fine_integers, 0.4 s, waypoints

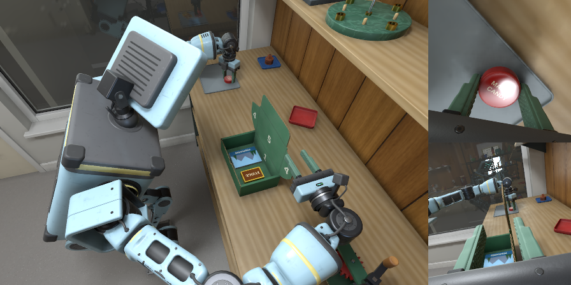R 594 -230 257, -3 100 0, 100 3 1, 40. L 624 500 20, 0 0 -100, 52 -85 0, 52. Base. Camera 286 -560 816, 14 62 -77, 97 -26 -4
59376,-22979,25655,-11812,-12264,-11960,4000,62351,49978,2039,30210,8554,33,5237,0,0,0

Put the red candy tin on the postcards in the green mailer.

59341,-23007,25675,-11806,-12260,-11965,4000,61403,47015,7387,30331,8057,68,4981,-2,10,1
